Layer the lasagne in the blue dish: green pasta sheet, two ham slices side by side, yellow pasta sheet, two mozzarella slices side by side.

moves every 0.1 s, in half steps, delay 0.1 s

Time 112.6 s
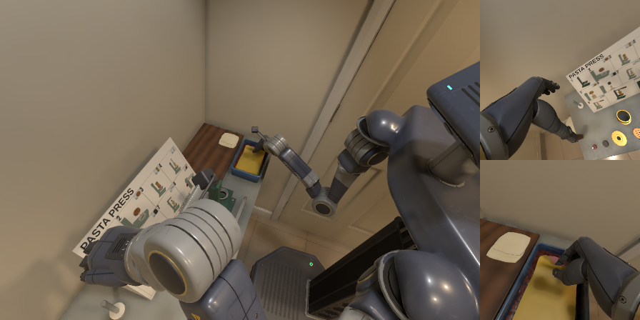C548 R543692441460590518541500591000t515537624i517553626m507544566r490542558l478541553e610682367 L471602279500600500597500475096t515512623i521394624m504394625r487393622l472396602e527604224

Rl501500501
R502496500t500504499i500497499m500499502l501500501
R502488500t500499499i499503499m500499504r500500502l501499502
R502480500t500493500i499510500m499500506r500498504l501498503
R500474496t500491500i499512500m499500506r500498504l500498503
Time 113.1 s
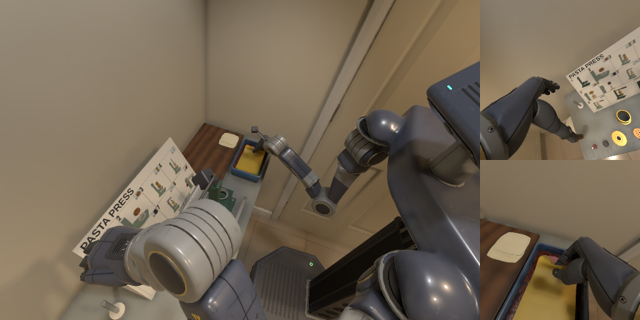C548 R543690441461590518541500591000t515536624i516555625m507543570r490541561l479540555e609682367 L471602279500600500597500475096t515512623i521394624m504394625r487393622l472396602e527604224

R499472492m500500502r500499503l500499502
R499478488m500500501r500500502l500500502
R499486490
Rr500501501
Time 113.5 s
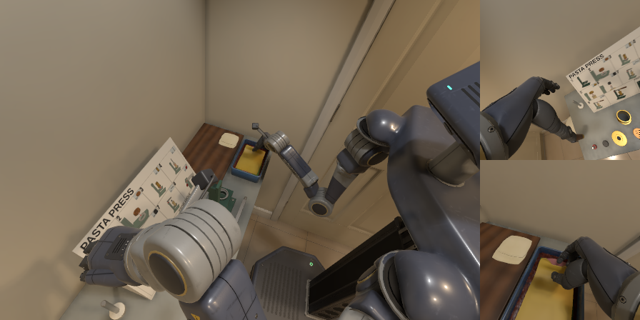C548 R543685439461590518541500591011t515528624i516565625m506544574r490540565l479538558e606681366 L471602279500600500597500475096t515512623i521394624m504394625r487393622l472396602e527604224

Rl500501501
hold
hold
R499510492
R497520488
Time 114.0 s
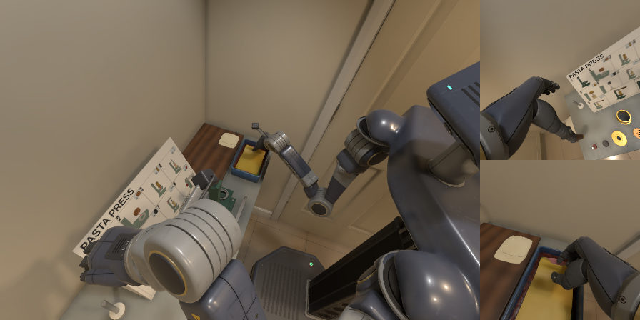C548 R542685439461590518541500591012t515528624i516566625m506544574r490541566l479539560e606681366 L471602279500600500597500475096t515512623i521394624m504394625r487393622l472396602e527604224

R500526496
R505528506
R507524511
R505518512
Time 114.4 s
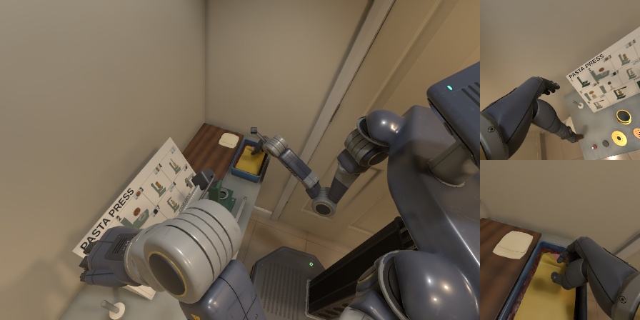C548 R542691438461590518541500591012t515528624i516566625m506544574r490541566l479539560e611682367 L471602279500600500597500475096t515512623i521394624m504394625r487393622l472396602e527604224

R505512506
hold
Ri499500500
hold
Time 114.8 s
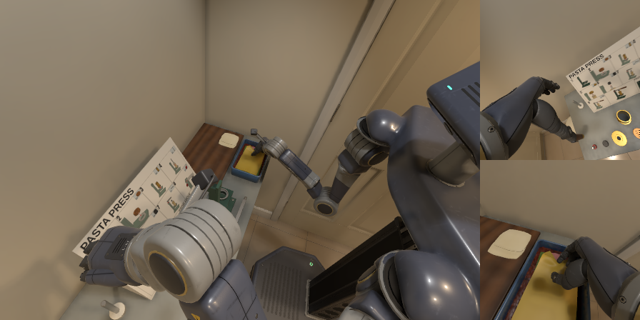C548 R543693439461590518541500591012t515528624i515565625m506544574r490541566l479539560e612682368 L471602279500600500597500475096t515512623i521394624m504394625r487393622l472396602e527604224

R502498502
R502490500
R500478496
R499464492
R499456492
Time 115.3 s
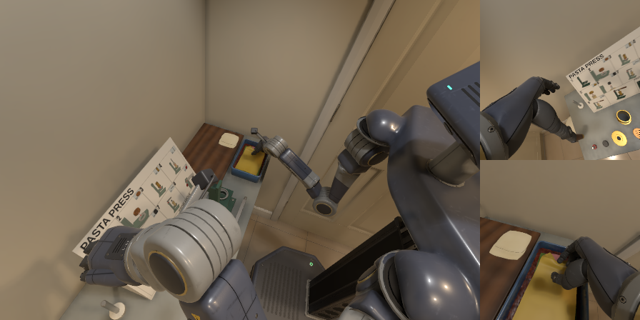C548 R542689438461590518541500591012t515528624i515566625m506544574r490541566l479539560e609682367 L471602279500600500597500475096t515512623i521394624m504394625r487393622l472396602e527604224

R495456494e456494483
R494464497
R496480498
R500492502
